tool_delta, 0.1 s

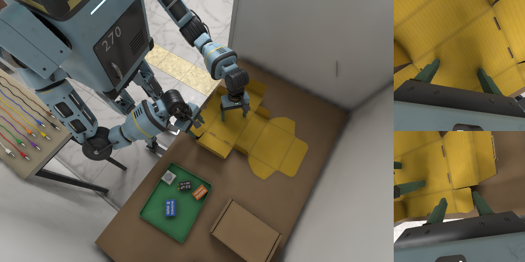R -28 825 360, 36 93 -7, -53 14 -83, 61. L 136 859 431, 5 96 -26, -98 0 -17, 90. Base. Camera 876, -3 92 39, 100 4 0

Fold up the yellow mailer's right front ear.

R504468492515500502471 L495502514500499500501 B500500500
